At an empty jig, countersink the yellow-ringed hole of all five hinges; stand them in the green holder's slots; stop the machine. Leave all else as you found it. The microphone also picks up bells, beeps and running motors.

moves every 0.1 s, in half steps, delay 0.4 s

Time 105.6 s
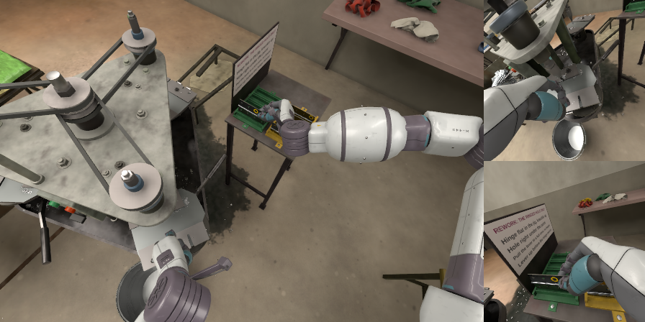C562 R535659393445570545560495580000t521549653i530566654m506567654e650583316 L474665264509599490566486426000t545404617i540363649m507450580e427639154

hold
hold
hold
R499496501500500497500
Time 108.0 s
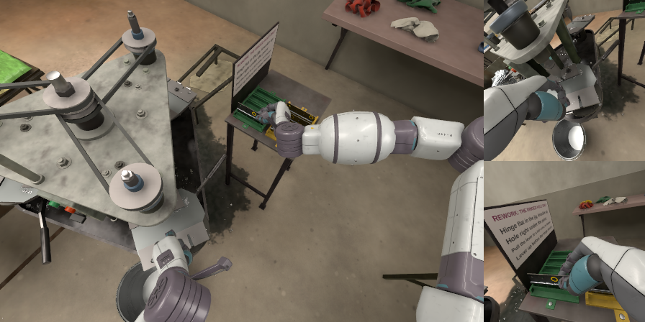C562 R534664393449573546560491580000t521549653i530566654m506566653e649591318 L474665264509599490566486426000t545404617i540363649m507450580e427639154

hold
hold
hold
hold
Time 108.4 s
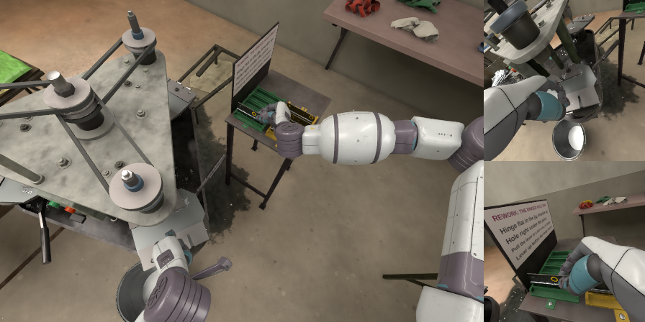C562 R534664393449573546560491580000t521549653i530566654m506566653e649591318 L474665264509599490566486426000t545404617i540363649m507450580e427639154

hold
hold
hold
hold
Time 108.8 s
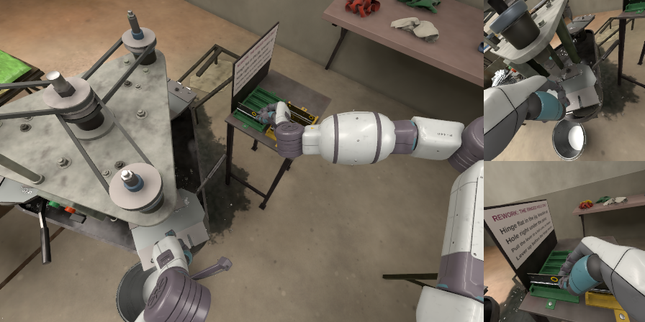C562 R534664393449573546560491580000t521549653i530566654m506566653e649591318 L474665264509599490566486426000t545404617i540363649m507450580e427639154

hold
Rt501510497i499494498m500496498
Rt500502500i500499500m500499500
Rt500499500i500501500m500501500
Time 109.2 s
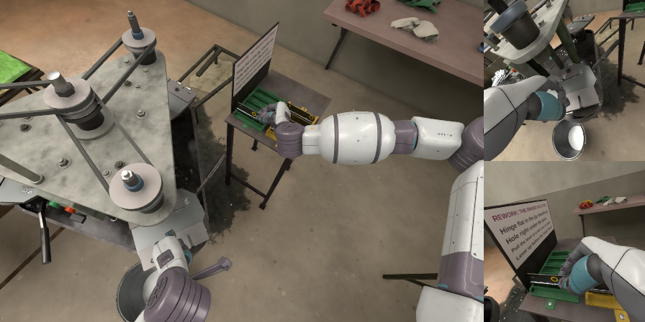C562 R534664393449573546560491580000t521549653i530566654m506566653e649591318 L474665264509599490566486426000t545404617i540363649m507450580e427639154

hold
Rt500499499i500501499m500501499
Rm500501500
Rt500496500i500504500m500505500
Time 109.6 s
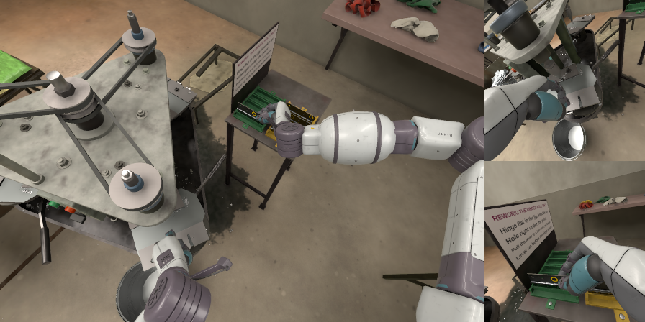C562 R534664393449573546560491580000t521548653i530567654m506567654e649591318 L474665264509599490566486426000t545404617i540363649m507450580e427639154

Rt500494500i500506500m500506500
Ri500506501m500505501
Rm500503501
Rt500499501i500502501
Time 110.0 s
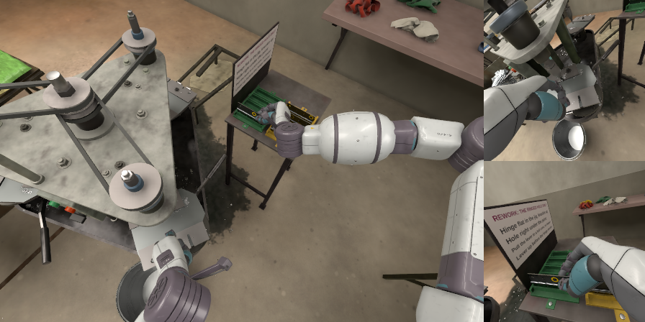C562 R534664393449573546560491580002t521546652i530568653m506569654e649591318 L474665264509599490566486426000t545404617i540363649m507450580e427639154

hold
hold
hold
hold
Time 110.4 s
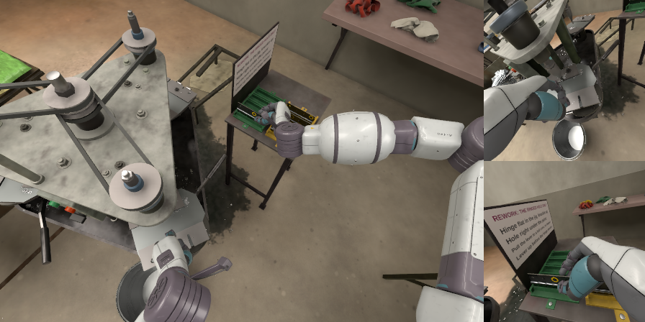C562 R534664393449573546560491580013t521541653i530574654m506574654e649591318 L474665264509599490566486426000t545404617i540363649m507450580e427639154

hold
R504496496
R513482487
R523466478
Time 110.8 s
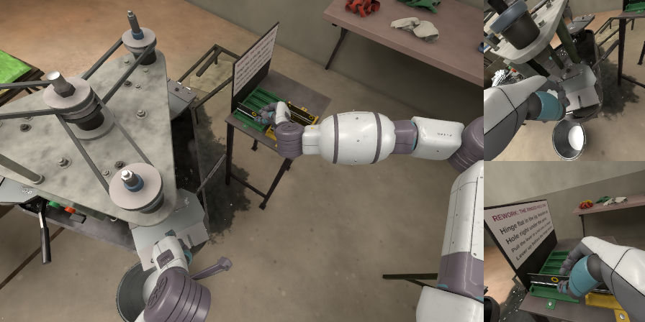C562 R534664393449573546560491580014t521541654i530575655m506575654e649591318 L474665264509599490566486426000t545404617i540363649m507450580e427639154

R531454469
R543458464e523420463
R558468459e533422454
R572480460
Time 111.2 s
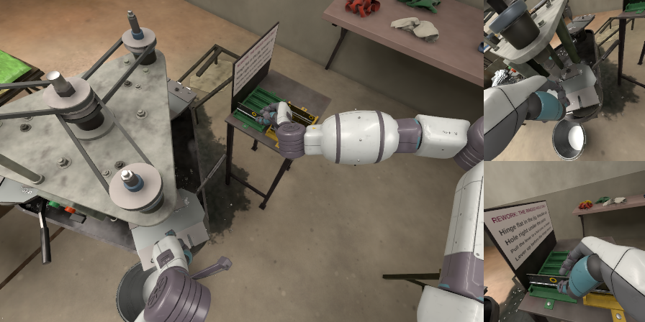C562 R536661391449573546560491580014t521541654i530575655m506575654e649583316 L474665264509599490566486426000t545404617i540363649m507450580e427639154

R588488475499498499500
R599496498
R607504518497496500500
R609510528499496501500
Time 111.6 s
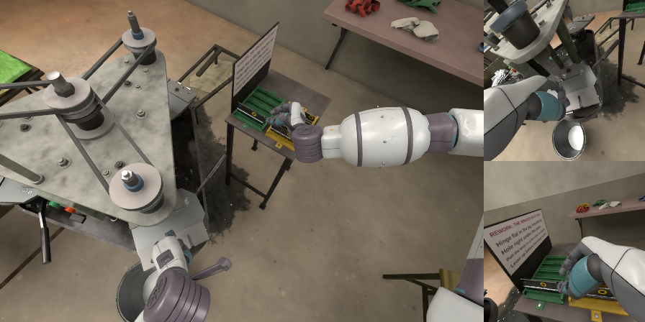C562 R548654384449573546560491580014t521541654i530575655m506575654e655566307 L474665264509599490566486426000t545404617i540363649m507450580e427639154

R604510532499496501500e527460451
R600508530e531480455
R589506528497498500500e548508458
R575506522499498501500e558532462
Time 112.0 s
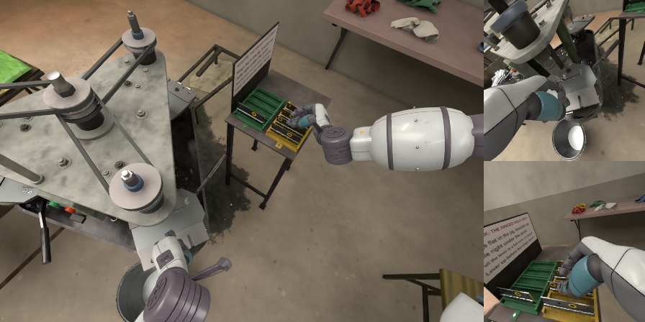C562 R568654385448573544558492581014t521541654i530575655m506575654e662553295 L474665264509599490566486426000t545404617i540363649m507450580e427639154

R555504519500498500500e548532472
R537504512e531524483
R517502506
hold
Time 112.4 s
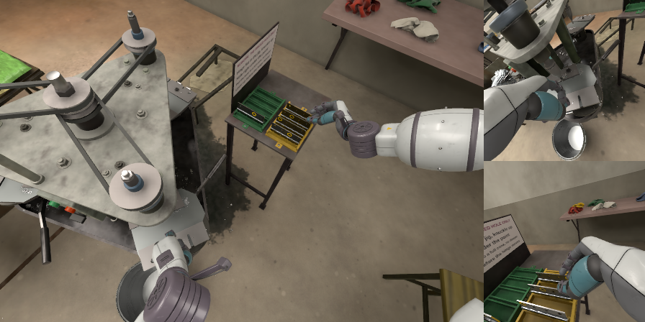C562 R587655391446573542556494582014t521541654i530575655m506575654e671553286 L474665264509599490566486426000t545404617i540363649m507450580e427639154

R500502500500500500500
hold
hold
hold
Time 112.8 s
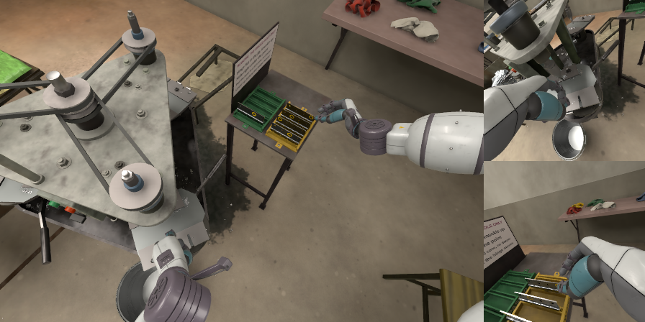C562 R592656392446573542556494583014t521541654i530575655m506575654e676556284 L474665264509599490566486426000t545404617i540363649m507450580e427639154

hold
hold
hold
hold
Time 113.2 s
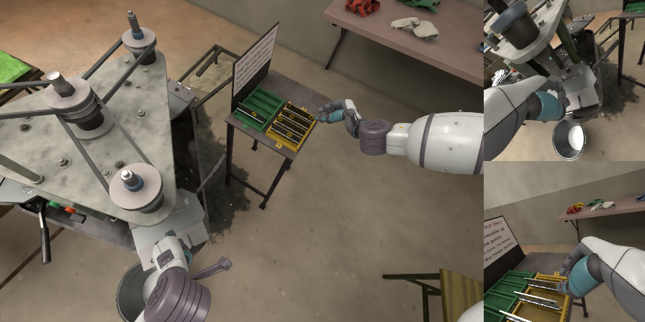C562 R592656392446573542556494583014t521541654i530575655m506575654e676556284 L474665264509599490566486426000t545404617i540363649m507450580e427639154

hold
hold
hold
hold
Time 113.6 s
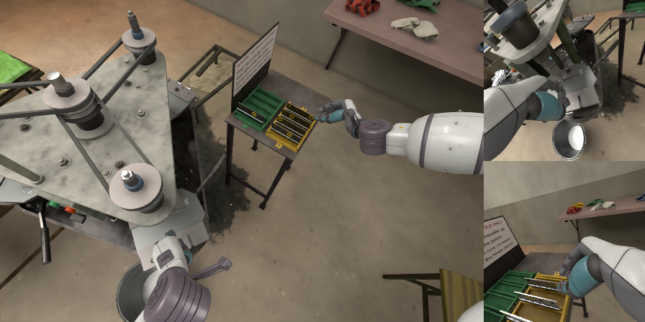C562 R592656392446573542556494583014t521541654i530575655m506575654e676556284 L474665264509599490566486426000t545404617i540363649m507450580e427639154

hold
hold
hold
hold
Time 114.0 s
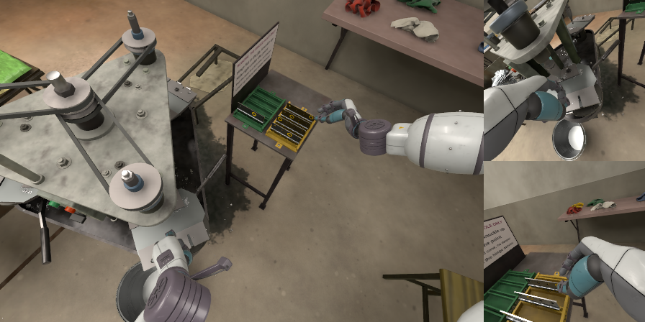C562 R592656392446573542556494583014t521541654i530575655m506575654e676556284 L474665264509599490566486426000t545404617i540363649m507450580e427639154

hold
R494510506e507524507
R486522511e515552516
R482532515501500499500e515564521
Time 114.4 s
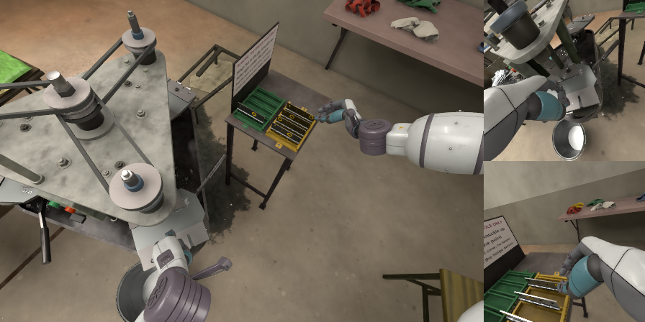C562 R592656392446573542556494583014t521541654i530575655m506575654e676556284 L474665264509599490566486426000t545404617i540363649m507450580e427639154

R483532517e513560521
R484528515e508554520
R486522511e504542516
R491514506
